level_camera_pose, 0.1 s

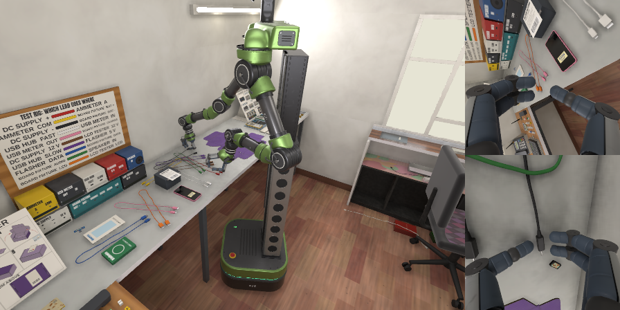R -331 946 1716, -22 96 19, -78 -29 56, 22, tips 0 -21 129, 12 18 131, -12 18 131. L -111 757 1153, -77 63 -7, 63 78 7, 20, tips 0 19 129, 12 -18 130, -12 -18 130. Base. Camera 1757, 1 50 86, 100 -2 0
R417737679478596519422471556022t500500500i500500500m500500500 L472689538423563493563578507020t500500500i500500500m500500500 B500500500

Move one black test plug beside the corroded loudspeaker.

R420727677481596518426474561022t500501500 L466698555441579484577561521020
